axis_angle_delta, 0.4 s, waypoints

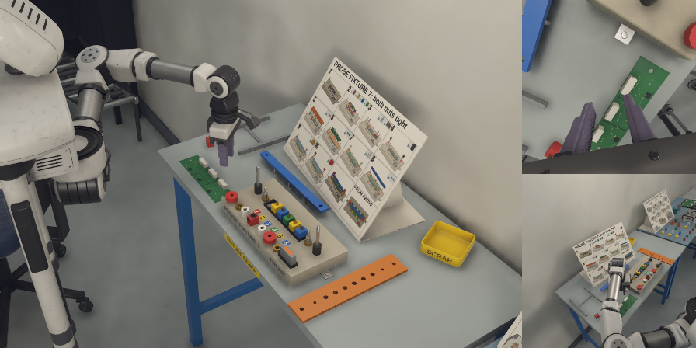R 620 79 76, 0 0 -100, -63 -78 0, 36. Base. Camera 178 -1259 1097, 30 74 -61, 93 -37 0

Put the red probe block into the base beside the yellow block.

position: 0.9 14.4 -0.8; rotation: 0.00 0.00 1.00 26.8
